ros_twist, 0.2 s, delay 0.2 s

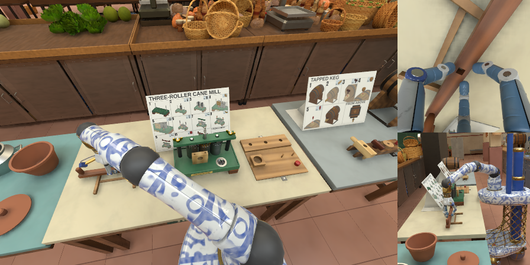R 445 505 40, 1 0 -100, 100 8 1, 33, tips 0 -24 146, 20 13 146, -21 13 146. Base. Head -5 48. Camera 17 142 722, 67 -6 -74, -9 -100 0

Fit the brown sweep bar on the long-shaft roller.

twist: {linear: {x: 0.000, y: 0.000, z: 0.000}, angular: {x: 0.00, y: 0.00, z: 0.00}}
gripper: {position: 0.016}
thumb: {thumb_x: 0.000, thumb_y: 0.014, thumb_z: -0.006}
index: {index_x: -0.007, index_y: -0.004, index_z: -0.004}
middle: {middle_x: 0.007, middle_y: -0.005, middle_z: -0.004}
cmd_vel: {linear: {x: 0.000, y: 0.000}, angular: {z: 0.00}}
head: {pan: 0.00, tilt: 0.00}
